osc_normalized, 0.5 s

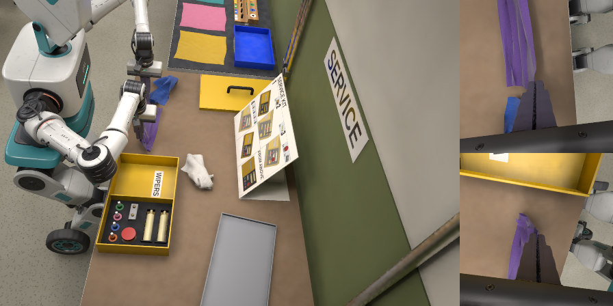R 337 -127 73, 0 14 -99, -100 6 1, 2. L 345 85 73, -1 -6 -100, -100 6 0, 2. Base. Camera 471 -1063 1131, 15 62 -77, 99 -8 13

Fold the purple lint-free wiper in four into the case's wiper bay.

[0.174, -0.054, 0.495, 0.000, 0.000, 0.000, 1.00, 0.183, -0.054, 0.497, 0.000, 0.000, 0.000, 1.00, 0.000, 0.000, 0.000]
